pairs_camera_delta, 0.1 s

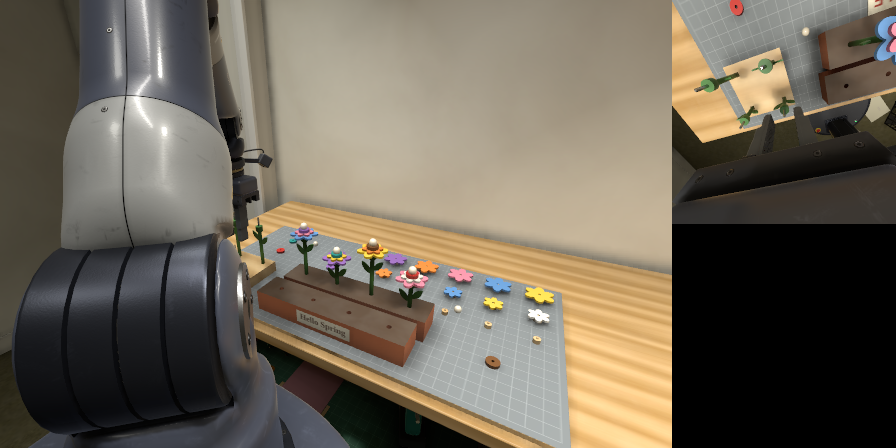R -207 18 681, 1 92 39, 86 19 -48, 30. Base. Camera 421, -1 -92 -39

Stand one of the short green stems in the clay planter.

position x=-4 y=+21 z=+3 rotation rx=-0.1 ry=-0.1 rz=+0.1 | base forward=+0 left=+0 turn_left=+0.0
